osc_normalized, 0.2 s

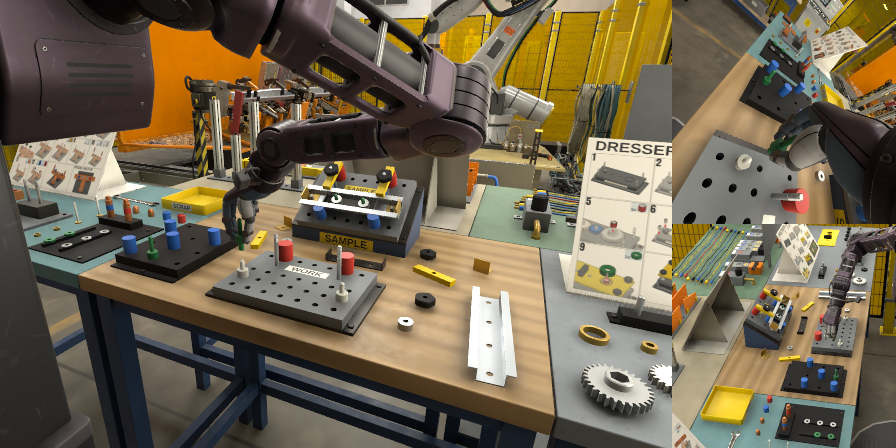R 333 -14 91, 0 1 -100, 27 96 1, 13, tips 13 27 105, 20 52 105, 5 52 105, -8 34 48, -18 35 44. Base. Camera -230 -433 366, 87 36 -34, 39 -92 2

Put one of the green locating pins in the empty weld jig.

[-0.047, -0.274, -0.004, 0.006, -0.005, -0.001, 0.99, 0.000, 0.000, 0.000, 0.000, 0.000, 0.000, 0.000, 0.000, 0.000, 0.000, 0.000, 0.000, 0.000, 0.000, 0.000, 0.000, 0.000, 0.000]
